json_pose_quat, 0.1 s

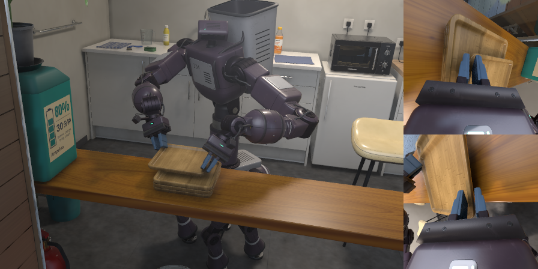R 609 378 967, 13 71 -69, 61 -61 -51, 18. L 558 617 971, 70 13 -71, 62 -61 49, 10. Camera 1222 1596 1574, -51 -77 -38, -84 53 4
{"right": {"position": [0.609, 0.378, 0.967], "rotation": [0.349, -0.878, -0.274, -0.181], "gripper": 0.018}, "left": {"position": [0.558, 0.617, 0.971], "rotation": [0.111, 0.819, 0.427, 0.367], "gripper": 0.010}}

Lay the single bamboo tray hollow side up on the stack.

{"right": {"position": [0.609, 0.379, 0.966], "rotation": [0.346, -0.877, -0.279, -0.181], "gripper": 0.026}, "left": {"position": [0.558, 0.617, 0.970], "rotation": [0.109, 0.819, 0.428, 0.367], "gripper": 0.000}}
